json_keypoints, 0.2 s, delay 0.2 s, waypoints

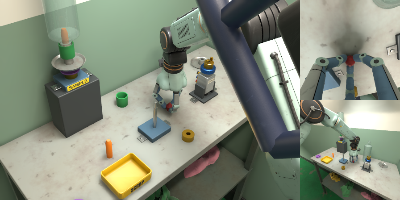R 458 -253 22, 1 0 -100, -89 -45 -1, 16, tips 0 -16 145, 14 8 145, -14 8 146. Base. Camera 31 428 705, 46 -62 -64, -79 -61 3
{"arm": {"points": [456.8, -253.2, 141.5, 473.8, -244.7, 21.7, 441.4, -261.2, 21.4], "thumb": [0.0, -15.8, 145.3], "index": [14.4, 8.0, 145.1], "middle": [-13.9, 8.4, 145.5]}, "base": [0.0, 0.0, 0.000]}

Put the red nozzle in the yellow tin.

{"arm": {"points": [456.7, -253.1, 191.5, 467.4, -248.0, 71.6, 447.7, -257.8, 71.5], "thumb": [0.0, 4.2, 134.2], "index": [-10.6, -6.2, 128.0], "middle": [11.8, -6.5, 127.4]}, "base": [0.5, -0.5, 0.000]}
